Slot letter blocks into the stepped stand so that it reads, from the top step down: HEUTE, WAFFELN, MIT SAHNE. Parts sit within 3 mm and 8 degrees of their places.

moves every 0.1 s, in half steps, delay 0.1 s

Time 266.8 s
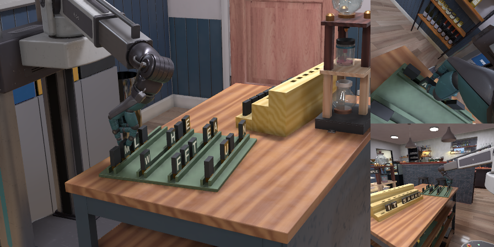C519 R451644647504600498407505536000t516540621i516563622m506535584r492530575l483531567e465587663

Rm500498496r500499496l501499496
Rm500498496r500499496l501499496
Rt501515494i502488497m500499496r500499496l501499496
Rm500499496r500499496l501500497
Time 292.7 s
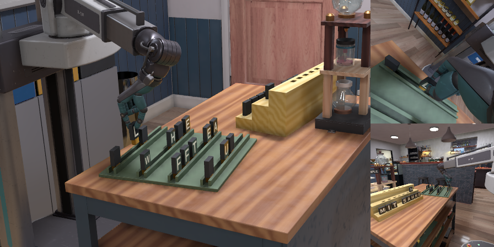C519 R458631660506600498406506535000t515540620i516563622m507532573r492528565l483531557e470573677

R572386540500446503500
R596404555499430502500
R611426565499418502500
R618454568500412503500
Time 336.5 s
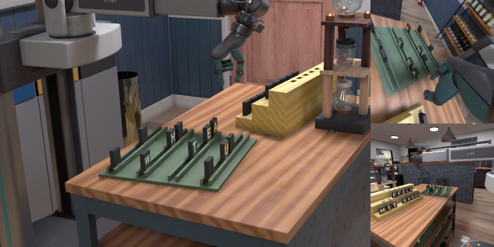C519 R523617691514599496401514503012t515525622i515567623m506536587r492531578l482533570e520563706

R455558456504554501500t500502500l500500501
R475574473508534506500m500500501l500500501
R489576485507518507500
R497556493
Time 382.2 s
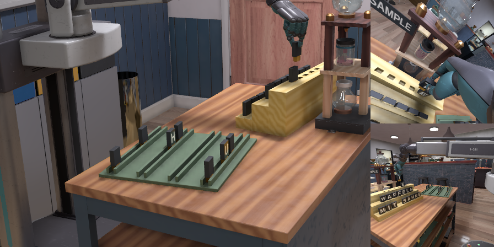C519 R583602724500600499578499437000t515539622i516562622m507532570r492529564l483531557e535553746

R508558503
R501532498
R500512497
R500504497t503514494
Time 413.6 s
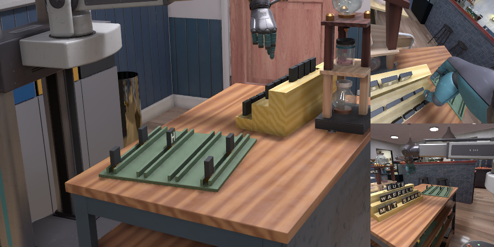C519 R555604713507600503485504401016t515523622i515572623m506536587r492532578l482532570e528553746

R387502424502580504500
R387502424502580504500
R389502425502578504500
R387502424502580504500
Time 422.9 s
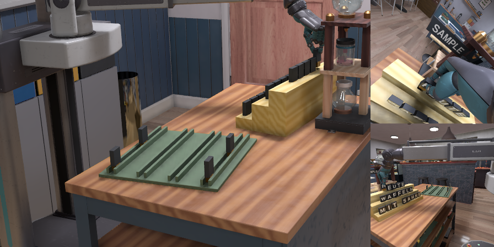C519 R603611750501600500580500440000t515539621i516561622m507533570r492529564l483531556e553560766

R500508500
R500510497
R500510497
R500510497
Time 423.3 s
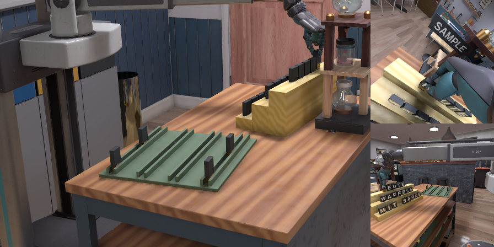C519 R603613750501600500580500440000t515539621i516561622m507533570r492529564l483531556e553562766

R500512497
R500512497
R500510497
R500510497
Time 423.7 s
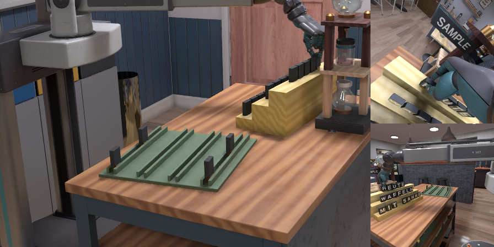C519 R603615750501600500580500440000t515539621i516561622m507533570r492529564l483531556e553564766

R500510497
R500512497
R500510497
R500498497
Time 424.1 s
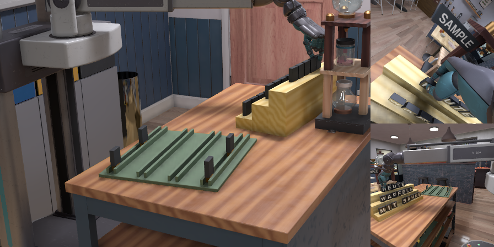C519 R603617750501600500580499440000t515539621i516561622m507533570r492529564l483531556e553565766

hold
Rt503514495
hold
hold
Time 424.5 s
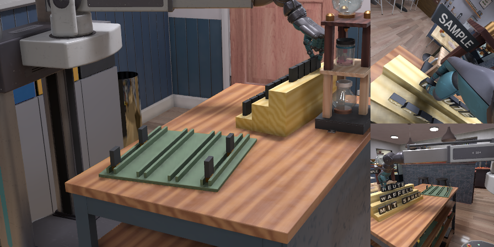C519 R603617750501600500580500440000t516538622i516561622m507533570r492529564l483531556e553565766

hold
R500500500t502512495i502490497
Rt501505498i501496499r500500499
Rt500499500i500499500r500500499
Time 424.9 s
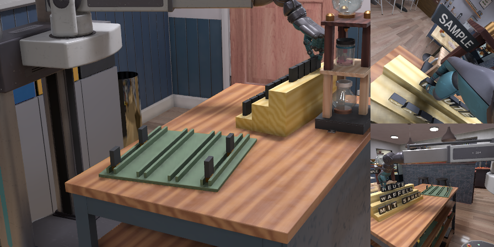C519 R603617750501600500580500440000t516539622i516562622m507533570r492529564l483531556e553565766

Ri499500500r499500500
Rt500499500r499500500
Rt500499500i500501500r500500499
R500500497t500498500i500501500r500500499
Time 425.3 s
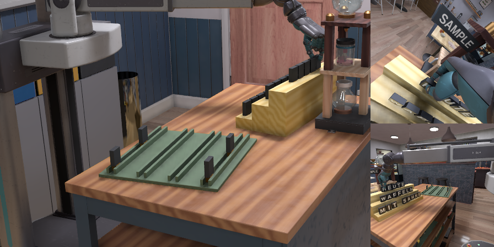C519 R603617750501600500580500440000t515536622i516563622m507533570r492528565l483531556e553565767

Rt500492500i499505501m500500503r500500503l500500502
Rt500493500m500500507r500500505l499500508
Ri500502500m500502511r499502509l499500506
Ri500499500m500501506l500501509
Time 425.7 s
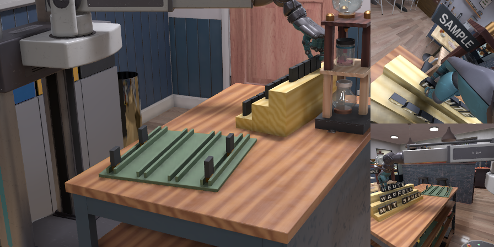C519 R603617750501600500580500440005t515530622i515567623m507533577r492529570l482530562e553565766

R501492496m500501503r500501504l500501506
R501482496t500498500i500501500m500501503r500501503l500502506
R500464497t500494500i500505500r500501503l500501503
R498450499t500491500i500509500m500501503l500501502
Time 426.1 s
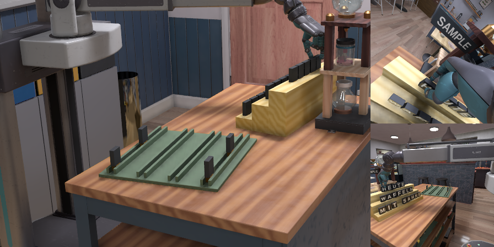C519 R603613750501600500580500440009t515527622i515568623m507534581r492531577l482532568e553562766

R487456505498504499500t500489500i500511500m500501505l500500502
R470476515498510499500t500489500i500511500m500501503
R445490530498520496500t500489500i500510500m500501503
R421498543496528495500i500507500
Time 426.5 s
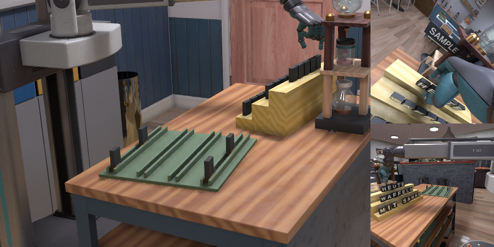C519 R597607753502600499575498434029t515514622i515581623m507536586r491531578l482532570e547557772

R399502554495534497500
R389502561495538497500
R381500566493540495500
R381500566492542497500
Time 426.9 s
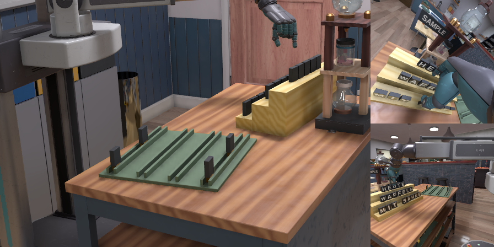C519 R574607766506600494555492417035t515510622i515585623m507536586r491531578l482532570e528559789

R384502565493542500500
R389502564493540500500
R399502557493536500500
R417506545494528501500
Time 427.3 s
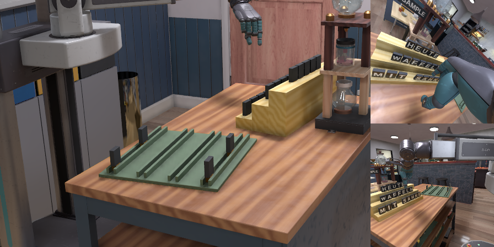C519 R551607779506599486529485405035t515510622i515585623m507536586r491531578l482532570e512561806

R445522530497520500500
R470540515499512502500
R488540506
R497530500500502503500
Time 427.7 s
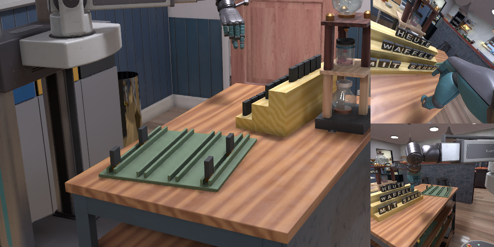C519 R542613784504599484519483403035t515510622i515585623m507536586r491531578l482532570e507566812

R501516498
hold
hold
hold
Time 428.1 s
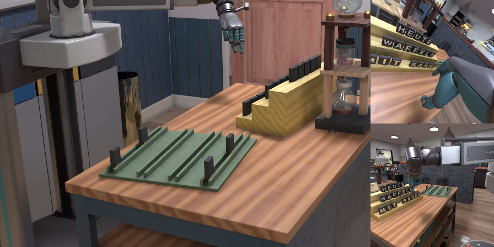C519 R542615784504599484519483403035t515510622i515585623m507536586r491531578l482532570e507568812

hold
hold
hold
hold
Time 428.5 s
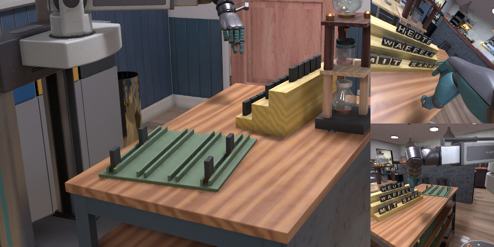C519 R542615784503599484519483403035t515510622i515585623m507536586r491531578l482532570e507568812

hold
hold
hold
hold
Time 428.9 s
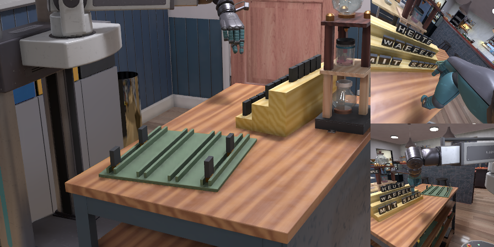C519 R542615784503599484519483403035t515510622i515585623m507536586r491531578l482532570e507568812

done
